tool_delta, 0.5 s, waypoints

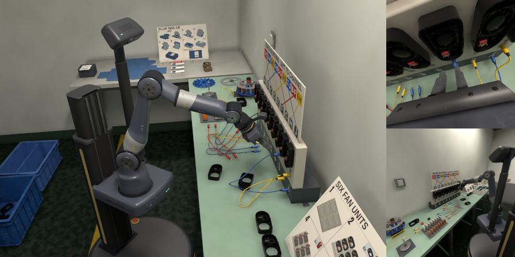R 262 802 1234, 65 76 3, 5 0 -100, 23. Base. Camera 956, -3 49 87, 100 6 0

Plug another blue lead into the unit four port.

R484363494501500499500 B500500500
